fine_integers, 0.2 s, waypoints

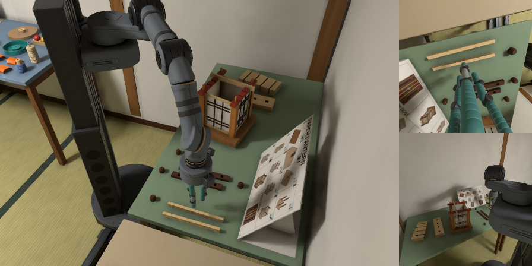R 262 -517 81, 0 2 -100, -100 5 0, 32. Base. Camera 115 -1142 999, 18 70 -69, 97 -24 0
26180,-51723,8112,-21580,22659,175,3153,0,0,0

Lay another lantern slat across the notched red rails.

26168,-52171,6025,-21608,22724,-73,3153,-5,-10,1
